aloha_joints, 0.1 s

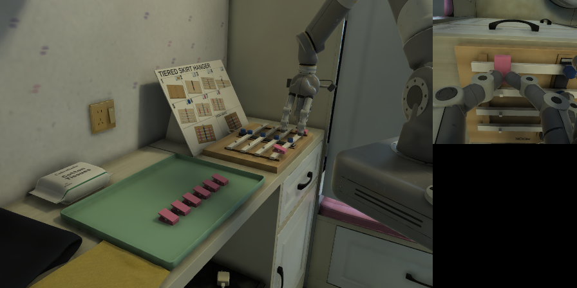R joints 28 38 8 92 -22 59 -150, 612 -217 80, -1 0 -100, -47 88 1, 1, tips 0 -14 176, 30 95 176, 0 10 178, -30 94 176. Torso joints 755. Base. Camera -228 649 418, 80 -49 -34, -51 -86 2
[0.482, 0.669, 0.145, 1.611, -0.389, 1.026, -2.625, 0.01, 0.000, -0.014, 0.176, 0.030, 0.095, 0.176, 0.000, 0.010, 0.178, -0.030, 0.094, 0.176, 0.755, 0.000, 0.000, 0.000]

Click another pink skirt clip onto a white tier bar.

[0.482, 0.671, 0.145, 1.611, -0.388, 1.022, -2.623, 0.00, 0.000, -0.007, 0.172, 0.030, 0.095, 0.176, 0.000, -0.003, 0.173, -0.030, 0.094, 0.176, 0.755, 0.000, 0.000, 0.000]
